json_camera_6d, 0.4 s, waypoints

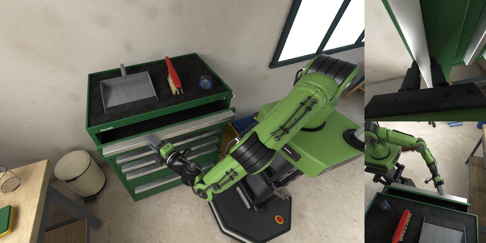R -130 81 704, -72 -44 54, 6 74 68, 25. Camera 1477, -4 -69 -72
{"arm": {"position": [-0.130, 0.081, 0.704], "rotation": [0.692, -0.518, 0.503, 0.059, 0.735, 0.675], "gripper": 0.025}}

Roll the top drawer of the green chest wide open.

{"arm": {"position": [-0.099, 0.144, 0.641], "rotation": [0.653, -0.515, 0.556, 0.084, 0.779, 0.621], "gripper": 0.001}}
